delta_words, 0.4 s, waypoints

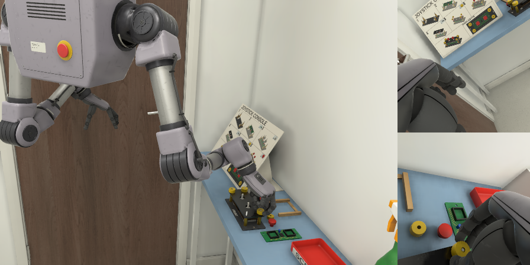R 248 619 992, -1 100 0, 86 0 -51, 18, tips 15 31 124, 22 64 125, 5 64 125, -11 40 64, -27 38 57. L -373 465 1307, 0 100 0, -94 0 -34, 96, tips 15 12 123, 26 -105 124, 5 -106 125, -16 -106 122, -40 -102 103. Base. Camera 1484, 2 34 94, 100 -6 0

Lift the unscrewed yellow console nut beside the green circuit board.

R left 1 up 1 near 1 ccw 51 close 16t502518494i499490497m500490496r500500496l500500497 L right 0 B500500500
